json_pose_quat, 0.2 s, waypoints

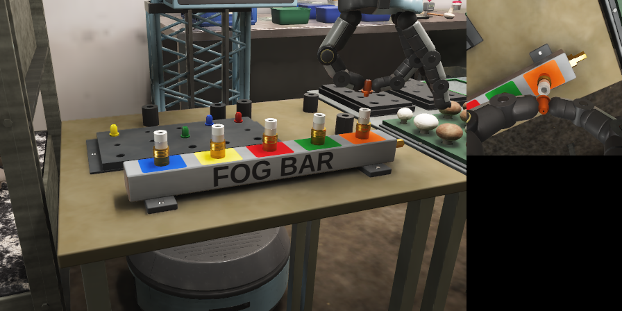R 810 77 128, 0 0 -100, 45 89 0, 9, tips 0 -18 158, 30 108 170, 0 14 160, -30 101 173. Camera 1384 -299 293, -89 25 -39, 27 96 0
{"arm": {"position": [0.810, 0.077, 0.128], "rotation": [0.003, 0.234, 0.972, -0.001], "gripper": 0.009, "thumb": [0.000, -0.018, 0.158], "index": [0.030, 0.108, 0.170], "middle": [0.000, 0.014, 0.160], "ring": [-0.030, 0.101, 0.173]}}

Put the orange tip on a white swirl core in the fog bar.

{"arm": {"position": [0.810, 0.077, 0.125], "rotation": [0.004, 0.234, 0.972, 0.002], "gripper": 0.000, "thumb": [0.000, -0.014, 0.156], "index": [0.030, 0.111, 0.169], "middle": [0.000, 0.008, 0.158], "ring": [-0.030, 0.100, 0.174]}}
